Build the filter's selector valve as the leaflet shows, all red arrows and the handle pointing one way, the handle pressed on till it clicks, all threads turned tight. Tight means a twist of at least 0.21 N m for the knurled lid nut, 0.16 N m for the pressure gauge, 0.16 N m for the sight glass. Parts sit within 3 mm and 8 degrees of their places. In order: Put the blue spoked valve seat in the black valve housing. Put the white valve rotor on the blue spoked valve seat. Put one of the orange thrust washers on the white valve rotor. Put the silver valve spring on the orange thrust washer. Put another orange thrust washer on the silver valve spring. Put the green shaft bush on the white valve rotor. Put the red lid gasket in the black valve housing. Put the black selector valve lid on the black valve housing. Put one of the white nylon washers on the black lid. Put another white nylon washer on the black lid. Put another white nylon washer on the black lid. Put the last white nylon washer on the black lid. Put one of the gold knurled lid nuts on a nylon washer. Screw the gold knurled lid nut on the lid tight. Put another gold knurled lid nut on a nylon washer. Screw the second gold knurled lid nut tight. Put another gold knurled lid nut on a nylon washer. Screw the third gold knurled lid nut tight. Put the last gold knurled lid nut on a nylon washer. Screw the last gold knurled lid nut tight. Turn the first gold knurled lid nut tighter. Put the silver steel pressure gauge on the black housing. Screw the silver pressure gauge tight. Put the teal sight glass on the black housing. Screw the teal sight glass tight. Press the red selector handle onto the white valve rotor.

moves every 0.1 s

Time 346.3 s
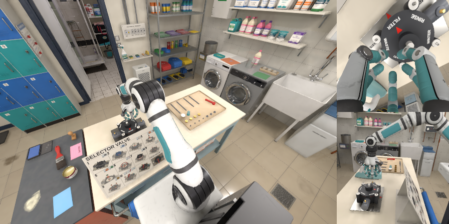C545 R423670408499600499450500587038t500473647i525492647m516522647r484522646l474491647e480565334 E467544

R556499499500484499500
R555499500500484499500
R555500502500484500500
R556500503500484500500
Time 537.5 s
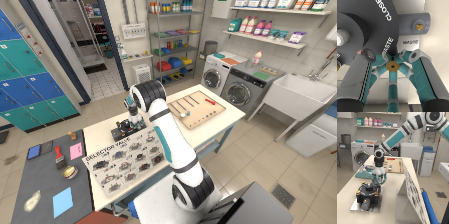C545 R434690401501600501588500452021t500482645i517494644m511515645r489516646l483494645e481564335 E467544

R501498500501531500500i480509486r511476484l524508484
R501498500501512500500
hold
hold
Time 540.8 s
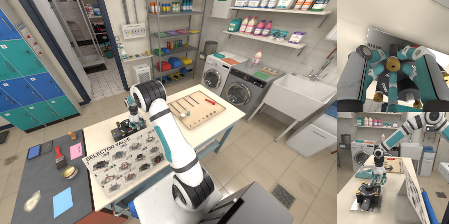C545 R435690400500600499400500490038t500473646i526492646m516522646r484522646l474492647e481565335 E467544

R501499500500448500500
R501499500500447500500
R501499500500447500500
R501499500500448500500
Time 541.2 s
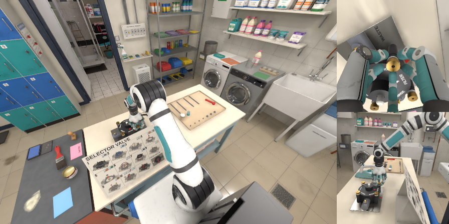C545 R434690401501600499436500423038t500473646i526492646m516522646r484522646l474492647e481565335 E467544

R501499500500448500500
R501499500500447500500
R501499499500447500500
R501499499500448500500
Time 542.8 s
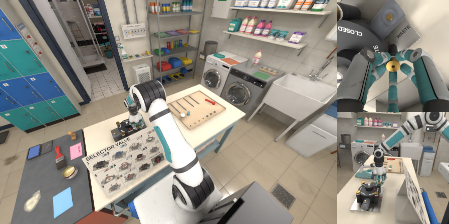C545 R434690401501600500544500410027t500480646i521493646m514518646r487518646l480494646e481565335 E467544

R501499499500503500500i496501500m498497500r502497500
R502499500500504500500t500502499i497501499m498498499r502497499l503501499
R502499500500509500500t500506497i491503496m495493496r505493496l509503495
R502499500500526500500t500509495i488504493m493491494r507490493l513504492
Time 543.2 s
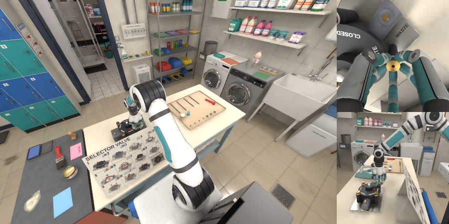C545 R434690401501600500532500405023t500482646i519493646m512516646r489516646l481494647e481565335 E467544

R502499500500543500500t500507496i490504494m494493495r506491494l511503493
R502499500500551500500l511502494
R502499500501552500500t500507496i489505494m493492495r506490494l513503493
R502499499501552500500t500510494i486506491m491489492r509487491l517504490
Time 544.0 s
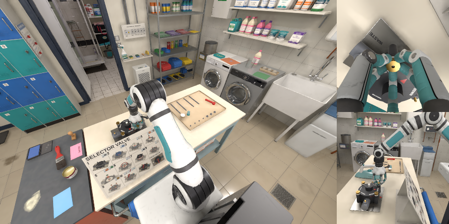C545 R435690400501600499407501464021t500483645i518494645m511516645r489516645l482495646e481565335 E467544

R501499499500552500500t500512493
R501498499500552501500i482506489l520505488
R501498499500553501500
R501498499500553500500i483506490m490487491r511485490l519504489
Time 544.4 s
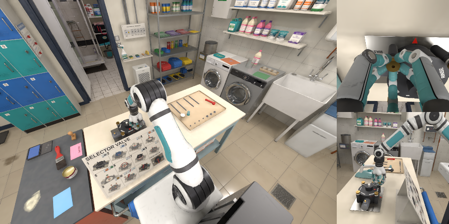C545 R434690400500600499408500540021t500483645i518494645m511515645r489516645l482495646e481564335 E467544

R501498500500553500500
R501498500500552500500
R501498500500552500500
R501498500500553500500
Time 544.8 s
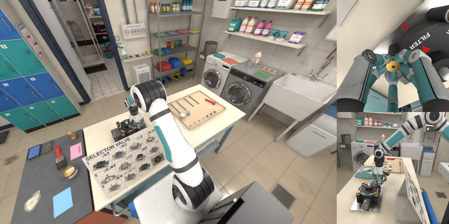C545 R434690400500600499463501593021t500483645i518494645m512515645r489516645l482494646e482564335 E467544

R501498500500553501500t500511494m489488492r510485490
R501498500500553501500
R501498500500553500500
R501498500500552500500
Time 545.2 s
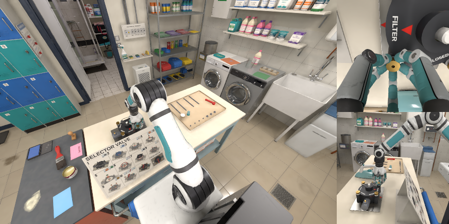C545 R434690400499600500531501595021t500483645i518494645m511515645r489515645l482494646e482564335 E467544

R501498500501552500500i484506490r510486490l518504489
R501498500501553500500m490489492
R501498500500553500500
R501498500500553501500r510486491
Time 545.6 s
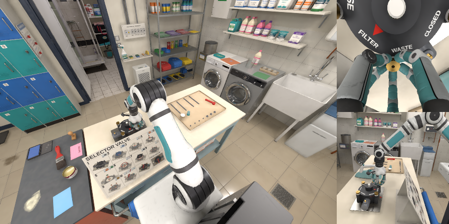C545 R434690400500600501593500537021t500483645i518494645m511516645r489515645l482494646e481564335 E467544

R501498500500553501500
R501498500500553500500
R502498500500552500500
R502498500500552500500
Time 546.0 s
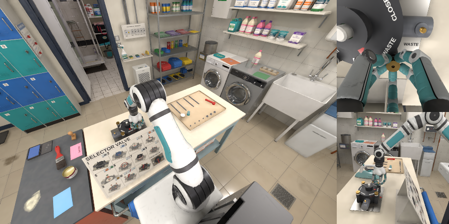C545 R434690400500600501592500461021t500483645i518494645m511516645r489515646l482494646e481564335 E467544

R502498500500549500500t500510494i484505491m491489492
R502498500500531500500
R502498500500512500500
Rt500509495i487504492m493491494r509489492l516503491
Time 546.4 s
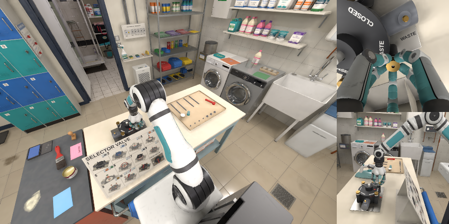C545 R434690401501600500571500430021t500483645i518494645m511515645r489515646l482494646e481565335 E467544

Rt500507497i489504494m494493496r507490494l514503493
Rt500506497i491503495m495494496r506492495l511502494
Rt500502499i497501498m498498499r502497498l504501498
R501498500501499500500t500500499i499500500m500500499r500501500l500500499
Ri501500500m500501500l500500499
R501499499500499500500t500499500r500500499l500500499
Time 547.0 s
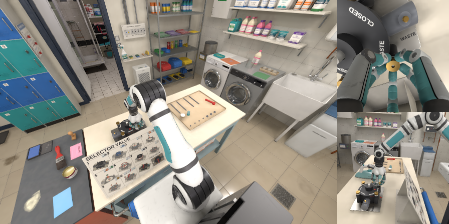C545 R434690401501600501572500430024t500481645i519493646m512517645r487517646l480494646e481564335 E467544

R501499500500498500500t500499500i501500500m501500500r500500499l499500500
R502499500500497500500t500497500i503499500m502502500r499502500l498499500
R502499499500496500500t500493500i505498500m504505500r497505500l494498500
R502499499500491500500r496506500
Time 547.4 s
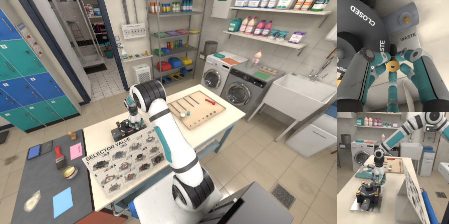C545 R434690401501600501574500433027t500479645i521493646m513518646r487518646l479493646e481564335 E467544

R501499499500475500500t500495501i504499501m502503501r497504501l496499501
R501499500500458500500
R501499499500450500500r500500501
R501499499500449500500i501500500
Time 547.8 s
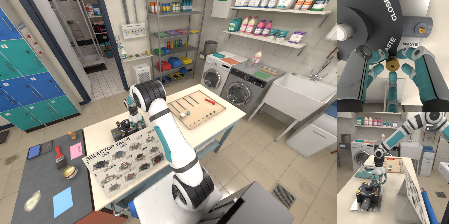C545 R434690401500600501598500480039t500473646i525492647m516522646r483523647l474492647e481564335 E467544

R501499499500448500500
R501499500499448500500
R502499500499448500500
R502499500500449500500
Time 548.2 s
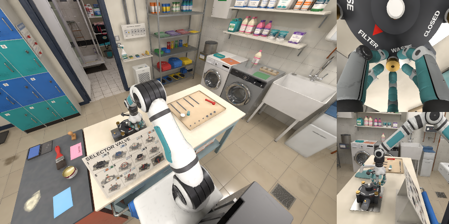C545 R434690400500600501584500554038t500473646i526492647m516522646r484522647l474492647e481564335 E467544

R502499499500449501500m500501500
R501499499500448500500
R501499499500448500500
R501499500500448500500
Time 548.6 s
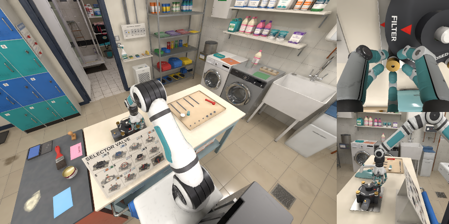C545 R434690400499600500522500597039t500473646i526492647m516522647r484522647l474492647e481564335 E467544

R502499500500448500500
R502499500500449500500
R502499500500449500500
R502499500500448500500
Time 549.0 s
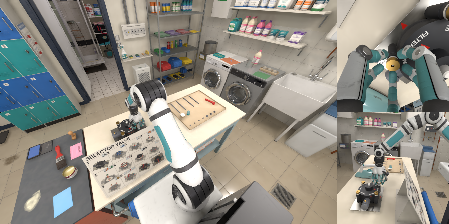C545 R434690400499600500449500586039t500473646i526492647m516523647r484522647l474492647e482564335 E467544

R502499499500448500500
R501499499500448500500
R501499500500448500500
R501499500500449500500
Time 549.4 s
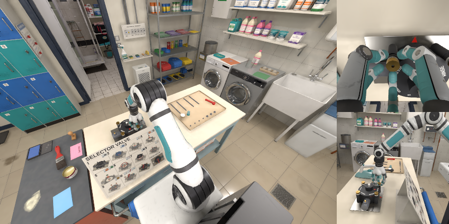C545 R434690400500600499403500525039t500473646i526492647m516523647r484522647l474492647e481565335 E467544

R501499500500449500500
R501499500500448500500
R501499500500448500500
R501499500500452500500
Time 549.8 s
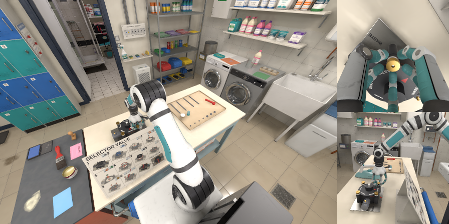C545 R434690401501600499413500451039t500473646i526492647m516523647r484522647l474492647e481565335 E467544

R501499500500470500500
R501499500500489500500
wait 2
Rt500501500i498501500m499498500r501498500l502500500
Rt500505500i495502500m498496500r503495500l505501500
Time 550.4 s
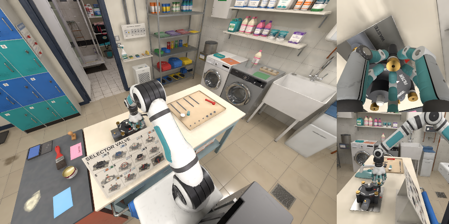C545 R434690401501600499429500429038t500473646i526492647m516522647r484522647l474492647e481565336 E467544

R502499499501501500500
Rt500505500i495501500m497496500r504495500l505502500
R501499500500502500500t500505500i495501500m497496500r503496500l505502500
R501499500500503500500t500501500i499500500m499499500r501499499l502501499
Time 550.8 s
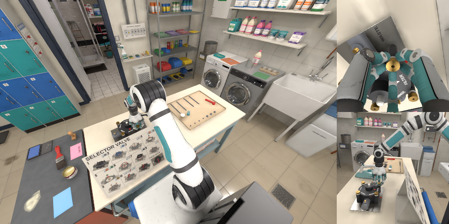C545 R434690401501600499428501431027t500479646i520493647m513518647r487517647l480493647e481565335 E467544

R501499500500504500500t500505497i492503496m495493496r506492495l509503495
R501499499500509500500t500508495i487505492m492489493r509488492l513504492
R502499500500526501500t500506496i489504494m494491494r507490494l511504494
R502498500500544501500t500508496i486505492m491489492r509487492l515505492
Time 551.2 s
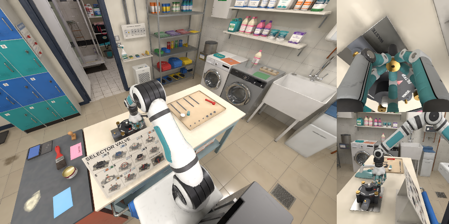C545 R434690400501600499416500446022t500482645i518494646m512515646r489515646l482494646e481565335 E467544

R502498499500553500500t500511494i482506489m488486489r511484488l518506489
R502498499500554500500t500513493i478508486m486484487r513481486l522506486
R501497499500554500500t500515491i476509484m484482485r514479483l524507484
R501497499500554500500t500516491i476509483m483482484r515478483l525507483
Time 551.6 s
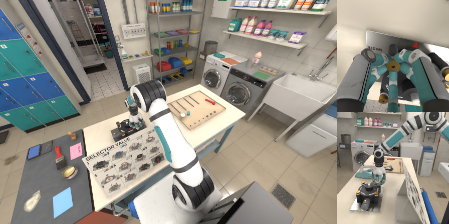C545 R435690400500600499402500522021t500482645i517494645m513514645r490515645l483494645e481565335 E467544

R501497499500554500500r514478483
R501497499500554501500t500515491i476509484l524508484
R501497499500554501500
R501497499500553500500
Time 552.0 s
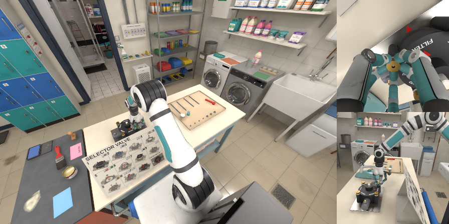C545 R434691400499600499448500585020t500483645i517493645m513514645r491516645l483495645e482564335 E467544

R501497499500552500500i477509485m481484485r512477484l523506485
R500497500500550500500
R500497500500535500500i478511485m480485485l523505485
R501497500500515500500
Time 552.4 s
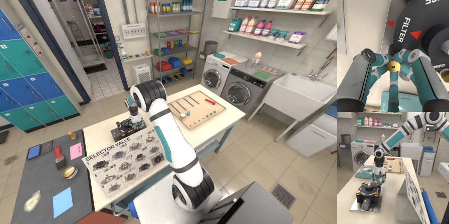C545 R434691400499600499511501599021t500483645i517493645m514514645r491516645l483496645e481564335 E467544

Rm479486485r510476484l523504485
hold
R501497500501502501500
R501497500501518501500i479512485m478486485r510476484
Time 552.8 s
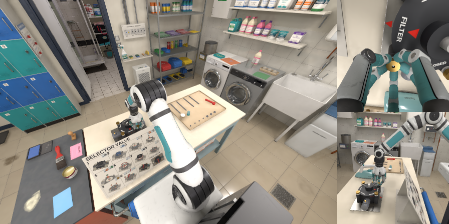C545 R434691400499600500515500599021t500483645i517493645m514514645r491516645l483495645e482564335 E467544

R500497500500539500500
R500497500500550500500
R500497500500552500500i479512485m478487485r509475483l523504485
R501497500500540500500
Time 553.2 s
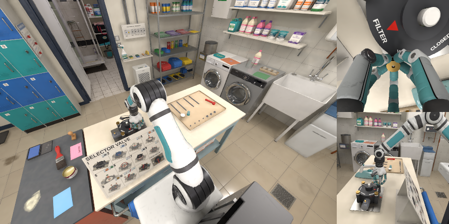C545 R434691400499600500571500571021t500483645i517493645m514514645r491516645l483495645e481564335 E467544

R501497500500520500500t501514492i480513486m477487485
hold
Rt501515491i482514486r507474483l523503485
hold
Rt501514491m476489485r507473483l524502485
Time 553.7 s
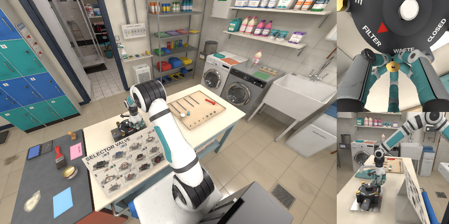C545 R434690400500600500581500558021t500482645i516494645m513514645r491517646l483495645e481564335 E467544

hold
R502496499
R502495499t501515492m475488485r507472482
Rt501516491i482514486m475487483r508470480l525503484
hold
Rt501516490m475487483r507471481l525504483
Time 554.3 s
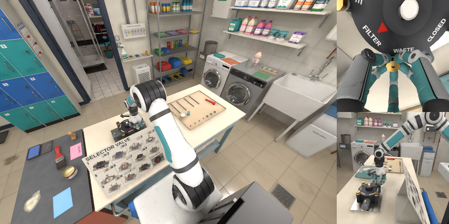C545 R434690400500600500581500558021t500482645i516494645m513515645r491516646l483494645e482564334 E467544

R502496499500503501500t501515491i483514487m475488484r506471482l524504484
R501496499501511501500
R501496500500517500500t501516491i481514486m490483488l522505486
R501496500500512500500
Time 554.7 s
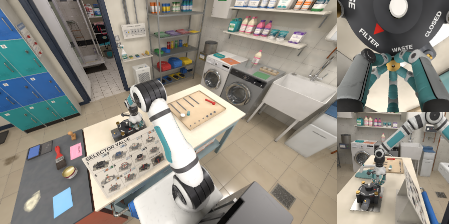C545 R434690400499600501588500548021t500481645i517494645m504519644r490515646l484494645e482564334 E467544

R501496500500505500500t501516490m491482488r506472482l521506486
Rt501516490m492482488
R501496499500502500500
Rm493482489r505472483l521505487
hold
Rt500512494i485509491m495487493r504479489l515504492
Rt500503498i496503498m498496498r501494497l505501498
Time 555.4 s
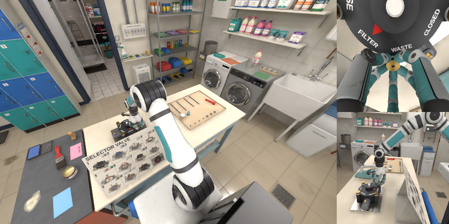C545 R434690400500600501589500545021t500481645i517494645m505518644r490516646l483494645e482564334 E467544

Rt500499500i501500500m500501500r500501500l499500500
Rr499500500
Ri501501499m500500499r499500499
Rt500499499m500500499l500500499
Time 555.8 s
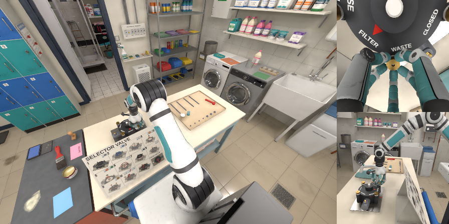C545 R434689400499600501590500544026t500480646i519493646m506520645r489518646l481494646e482564334 E467544

R501500500t500497499i503499499m502502499r498501499l497499499
Rt500494500i506498500m506503500r496504500l494497500
Rt500495501i506498501m508503501r495505500l493497501
Rt500496501m507501502r496504501
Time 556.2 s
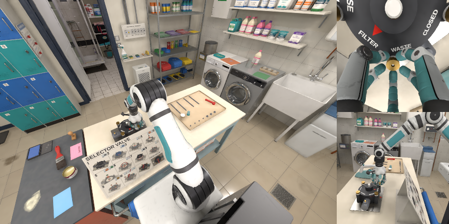C545 R434690400500600501590500544034t500475645i524492645m511522645r486521646l477492645e482564335 E467544

Rt500498501r498502501
Ri501500501l499500501
Rm501500501
Rr500499500
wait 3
R501500499
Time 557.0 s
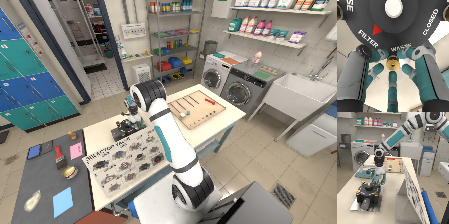C545 R434690400500600501590500544039t500473646i526491647m516523647r484522647l474491647e482564335 E467544

hold
hold
R501499500
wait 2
R501493500
R501483500
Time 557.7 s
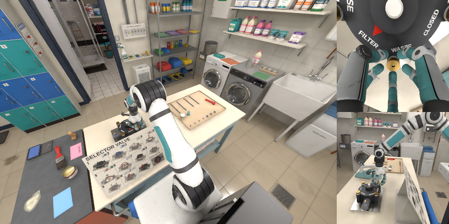C545 R434690400500600501590500544039t500473646i526491647m516523647r484522647l474491647e482564334 E467544

R501478499500495500500
R500481498500487500500
R499485498500483500500
R498489498500482500500
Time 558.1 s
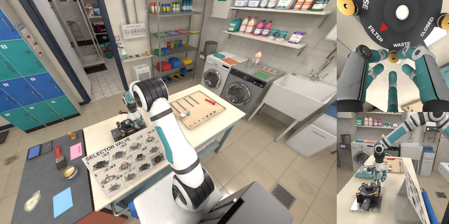C545 R433681400499600501582500557039t500473646i526491647m516523647r484522647l474491647e483560332 E467544

R498491498500481500500
R498493497500481500500
R497494497500481500500
R497495496500481500500
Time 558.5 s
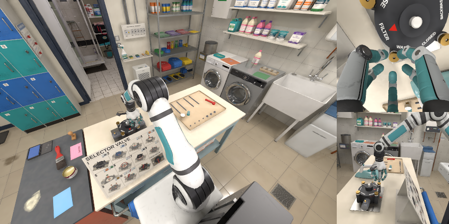C545 R432679399499600501563500578039t500473646i526491647m516523647r484522647l474491647e483559330 E467544

R496495496500482500500
R496496496499482500500
R495496496499481500500
R495497495500481500500
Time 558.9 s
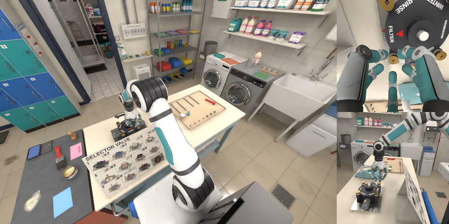C545 R429677397499600500539500592039t500473646i526491647m516523647r484522647l474491647e482559329 E467544

R495498495500481501500
R496499496500482501500
R496499496500482500500
R495499496500481500500
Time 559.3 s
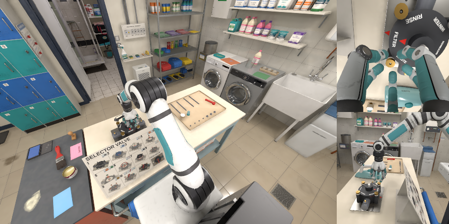C545 R427677395499600500512500599039t500473646i526491647m516523647r484522647l474491647e482559329 E467544

R495499496500481500500
R495499495500481500500
R495499495500481500500
R495499496500482500500
